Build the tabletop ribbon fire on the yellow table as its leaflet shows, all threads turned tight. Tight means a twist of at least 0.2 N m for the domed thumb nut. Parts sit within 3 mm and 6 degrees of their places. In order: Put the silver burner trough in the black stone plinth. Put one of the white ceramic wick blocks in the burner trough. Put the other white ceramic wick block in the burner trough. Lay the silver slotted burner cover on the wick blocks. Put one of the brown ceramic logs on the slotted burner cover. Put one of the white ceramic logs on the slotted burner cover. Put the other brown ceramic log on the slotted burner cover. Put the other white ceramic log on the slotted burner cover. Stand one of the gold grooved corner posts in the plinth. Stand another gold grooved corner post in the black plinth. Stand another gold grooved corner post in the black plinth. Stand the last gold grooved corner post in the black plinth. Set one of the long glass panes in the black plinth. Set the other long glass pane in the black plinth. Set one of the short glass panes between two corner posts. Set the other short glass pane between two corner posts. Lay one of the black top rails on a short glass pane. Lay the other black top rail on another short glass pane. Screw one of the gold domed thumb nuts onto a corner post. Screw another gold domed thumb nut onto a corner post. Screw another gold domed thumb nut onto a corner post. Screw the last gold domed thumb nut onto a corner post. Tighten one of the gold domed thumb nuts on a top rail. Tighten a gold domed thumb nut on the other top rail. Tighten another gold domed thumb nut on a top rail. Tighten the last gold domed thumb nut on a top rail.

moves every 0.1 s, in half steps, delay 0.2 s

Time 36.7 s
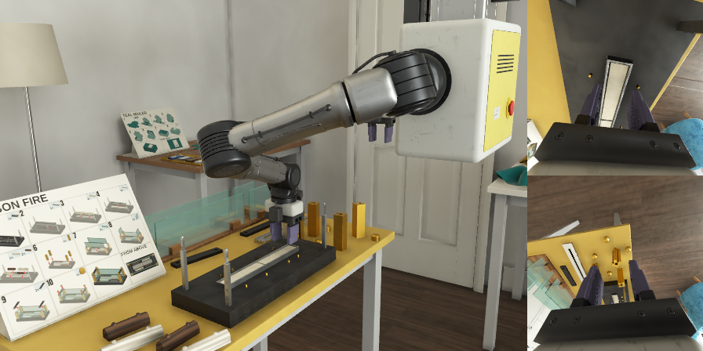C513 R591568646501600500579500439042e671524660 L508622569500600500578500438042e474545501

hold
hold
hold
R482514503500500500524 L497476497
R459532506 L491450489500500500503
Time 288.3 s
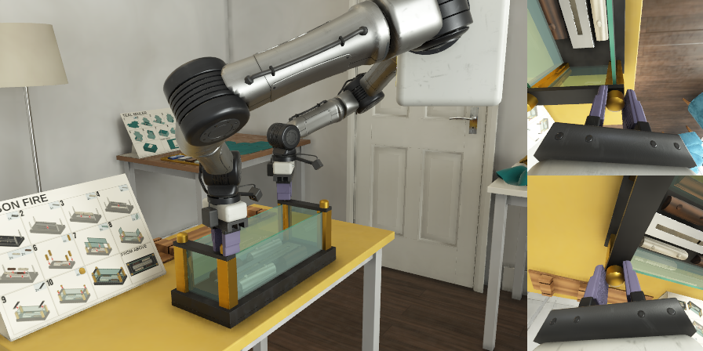C513 R510600599500600500452500412027e577530639 L473600497500600500533500406026e472511427

R500500500500620500500 L498500501501620502500
R500500500500620500500e511520489 L498500501500618500500e488468523
R500500500500618500500 L498500501500618500500
R500500500500618500500 L499500503501620502500
R500500500500612500511 L499500503501612502511
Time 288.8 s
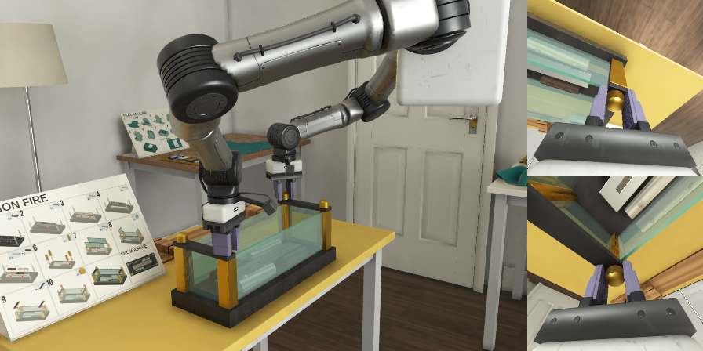C513 R509600599500600500400500493027e580536636 L473600497500600500438500421026e469503433

R500502500500570500500 L499500503500570500500
R500502500500526500500 L499500503500526500500
hold
hold
hold
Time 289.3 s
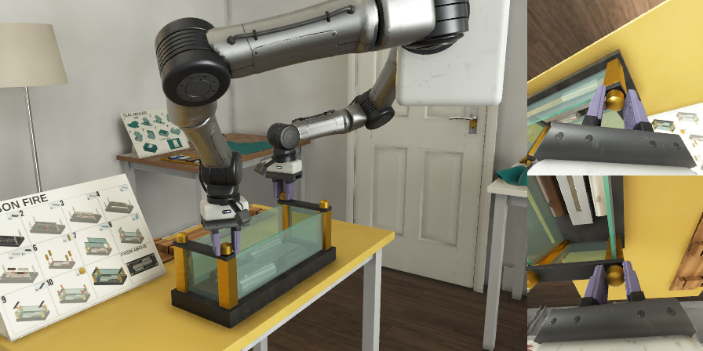C513 R509600599500600500416500555037e582540633 L472600497500600500403500475037e468500436

hold
hold
L502500499500454500500
R500500500500492500500 L500500500500408500500e506520484
R500500500500450500500 L499500498500392500500
R500498500500406500500e485474517 L500500500500390500500
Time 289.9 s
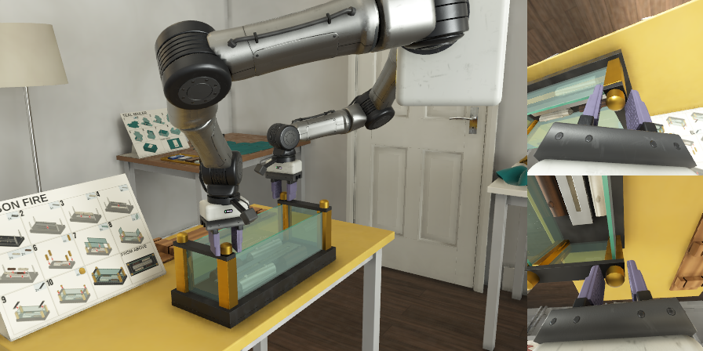C513 R510600598500600500413500549038e582540633 L472600497500600500423500436037e468502434

R498498501500386500500 L500500500500390500500
R500500500500382500500 L500500500500390500500e510524483
R500500500500382500500 L500500500500390500500
R500500500500382500500 L500500500500390500500
R500500500499382498500 L500500500500390500500
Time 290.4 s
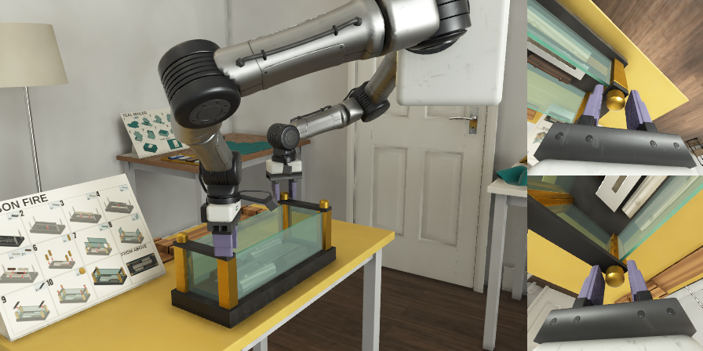C513 R509600598500600500410500457038e579533637 L472600497500600500504500400037e471509429

R500500500499382498500 L500500500500390500500e512524486
R500500500500382500500 L500500500500390500500
R500500500500382500500e486474513 L500500500500390500500
R500500500500380500500 L502502499500390500500
R501498502500382500500 L500500500500390500500
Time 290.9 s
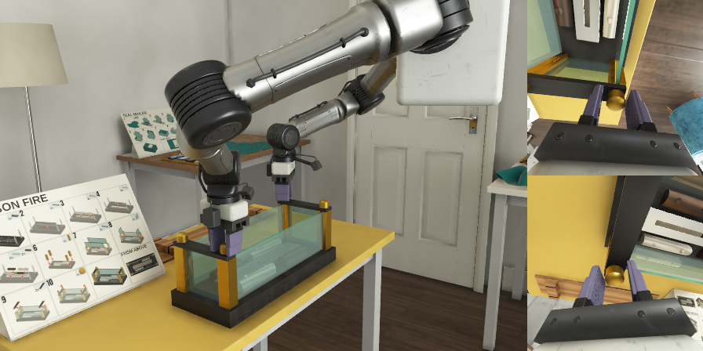C513 R509600598500600500498500400038e575527640 L473600497500600500588500452037e475517424

R500500500500382500500 L500500500500390500500e513524490
R500500500500382500500 L500500500500392500500
R500500500500382500500 L498500501500392500500
R500500500500380500500 L500500500500390500500
R500500500500380500500 L502502499500390500500e517524493
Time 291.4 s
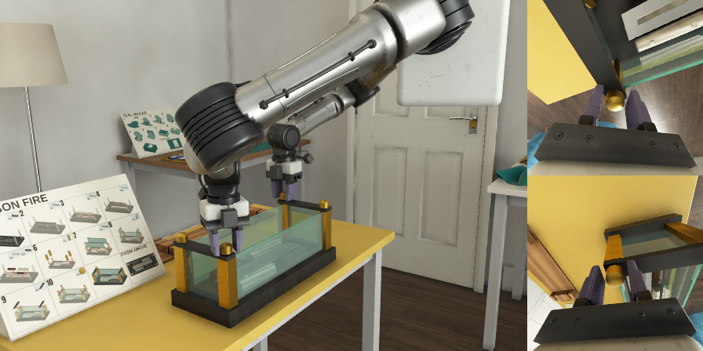C513 R509600599500600500593501464038e572522642 L472600497500600500581500559037e479524421

R500500500500382500500 L500500500500390500500
R500500500500382500500e483478505 L498500501500390500500
R500500500500382500500 L500502500500390500500
R500498500500382500500 L500500500500390500500e519526494
R500500500500382500500 L500500500500390500500
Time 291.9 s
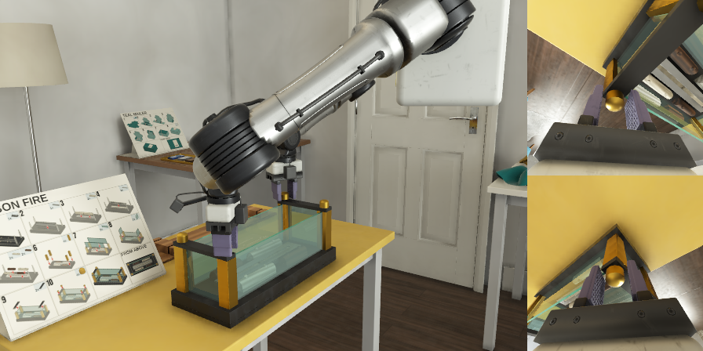C513 R509600599500600500581500559038e568517643 L472600497500600500502500600037e484532419

R499500498500382500500 L500500500500390500500
R500500500500390500463 L502500499500398500463
R500500500500430500500 L500500500500436500500e513514499
R498500501500474500500 L500500500500476500500
hold
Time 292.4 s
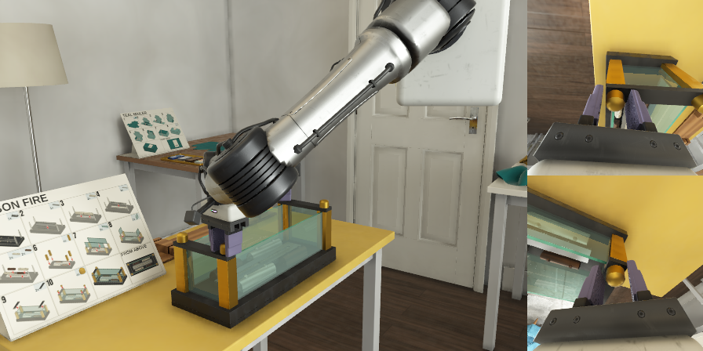C513 R510600599500600500499500600038e565513643 L473600497500600500423500564037e489539419

hold
R502500499
hold
hold
R502500499500508500500 L501500502500510500500
R502500499500550500500 L501500502500550500500
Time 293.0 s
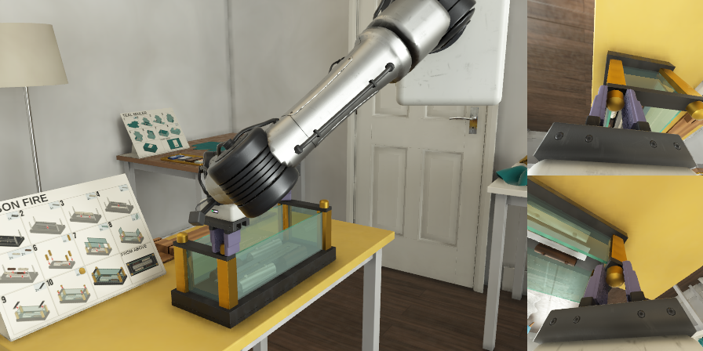C513 R509600599500600500497500600026e565513643 L472600497500600500422500563025e489539418

R502500499500594500500 L501500502500594500500
R502500499500616500500 L501500502500616500500e473466503
R502500499500620500500 L501500502500618500500
R501500497500620500500e510514498 L500500500500618500500
R501500497500620500500 L500500500500620500500
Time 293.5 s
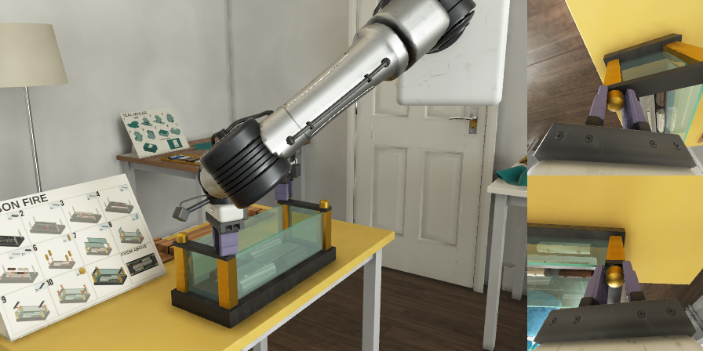C513 R509600599500600500561500579026e568517643 L472600497500600500480500598025e485532419

R501500497500620500500 L502500499500620500500e477466508
R501500497500620500500 L502500499500618500500
R501500497500622500500 L502500499500620500500
R499500498500622500500 L500500500500620500500e481468510
R499500498500620500500 L500500500500618500500
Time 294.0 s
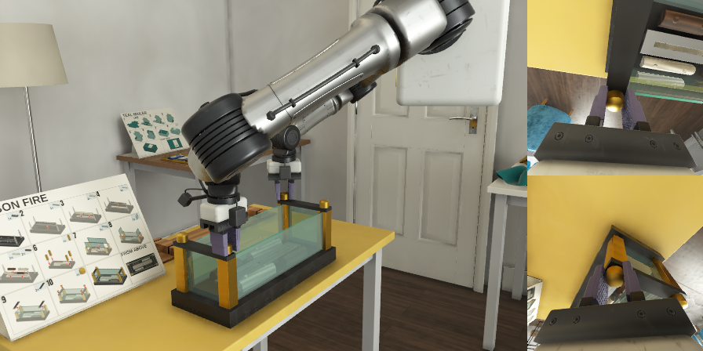C513 R509600599500600500598500480026e571522642 L472600497500600500579500561025e479524421

R499500498500620500500 L500500500500618500500
R499500498500620500500e508516494 L500500500500620500500
R499500498500620500500 L500500500500620500500
R497500499500620500500 L500500500500620500500e482466519
R497500499500618500500 L500500500500618500500
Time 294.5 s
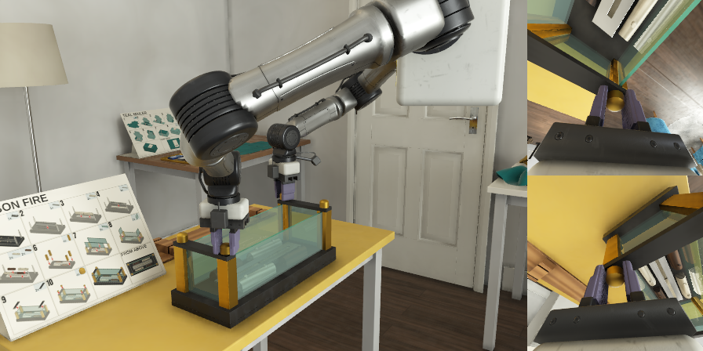C513 R510600599500600500525500403026e574526640 L473600497500600500590500456025e475517424

R497500499501618502500 L500502500500618500500
R497500499501620502500 L498502501500620500500
R498500501500620500500e511520491 L498502501500620500500e488470523
R498500501500620500500 L498502501501618502500
R498500501500620500500 L498502501501618502500
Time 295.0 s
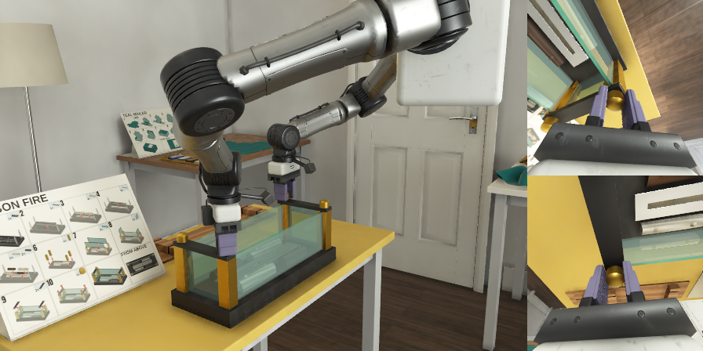C513 R510600598500600500418500443026e578532637 L473600497501600500489500401025e471508429

R498500501500620500500 L498502501500620500500
R498500501500618500500e513524486 L498502501500620500500e489468526
R500500500500610500511 L499502503500612500511
R500500500500570500500 L499502503501570502500
R500500500500526500500 L499502503501526502500
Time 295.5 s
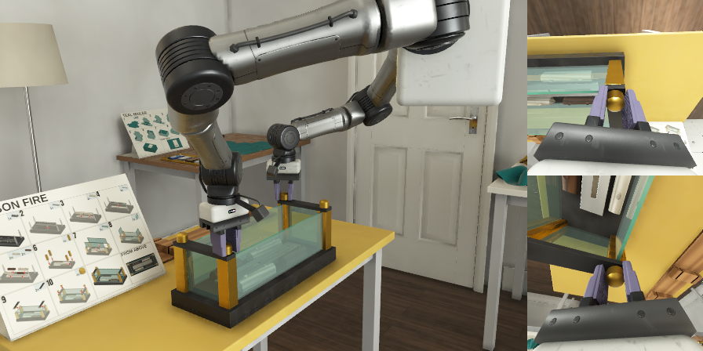C513 R509600598500600500412500547026e582539633 L473600497500600500407500464025e468500436

L501502502500504500500
L500500500
hold
hold
R500500500500450500500 L500500500500450500500
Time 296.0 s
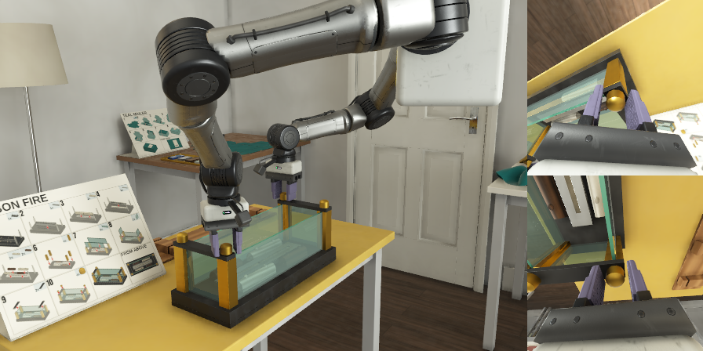C513 R509600598500600500418500557037e582540633 L472600497500600500403500475036e468500436

R500500500500400500500 L500500500500400500500
R501500502500382500500e482470519 L500500500500382500500
R501500502500382500500 L500500500500382500500
R499500503500382500500 L500500500500382500500e509524481
R499500498500382500500 L500500500500380500500
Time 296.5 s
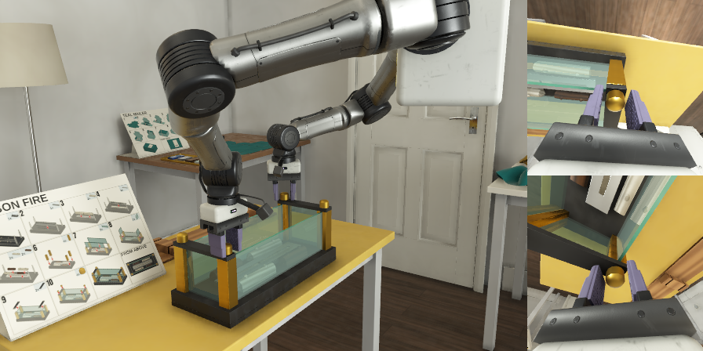C513 R509600599500600500405500469037e579534636 L472600497500600500461500408036e470506431

R500500500500382500500 L500500500500380500500
R500500500500380500500 L500500500500382500500
R502500499500380500500e485474511 L500500500500382500500e513526486
R500500500500382500500 L500500500500382500500
R498500501500382500500 L500500500500380500500
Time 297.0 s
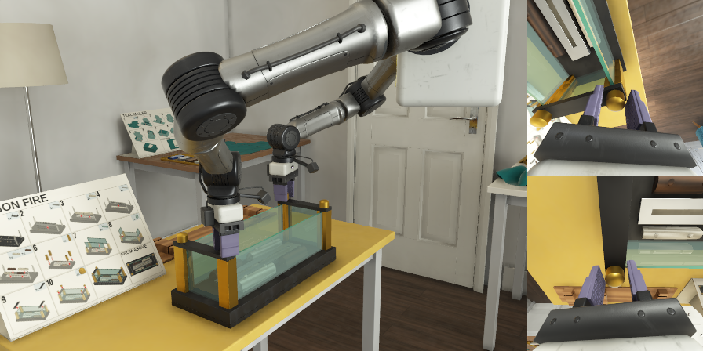C513 R509600598500600500486500401037e576529639 L472600497500600500565500424036e473513426

R500500500500382500500 L502502499500380500500
R500500500500380500500 L500500500500382500500e514526487
R500500500500380500500 L500500500500382500500
R500498500500380500500 L500500500500380500500
R500498500500382500500e483478507 L502502499500380500500e518528490
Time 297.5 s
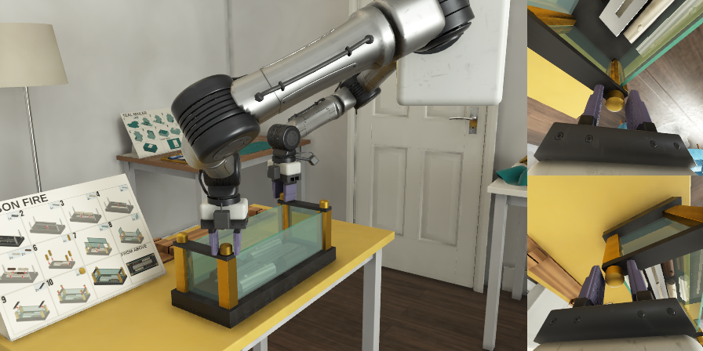C513 R509600599500600500575500434037e572524641 L472600497500600500599500514036e477521422

R500500500500382500500 L500500500500382500500
R498500501500382500500 L498500501500382500500
R502500499500380500500 L500500500500382500500
R502500499500380500500 L502502499500382500500e519528494
R500500500500382500500 L500500500500380500500
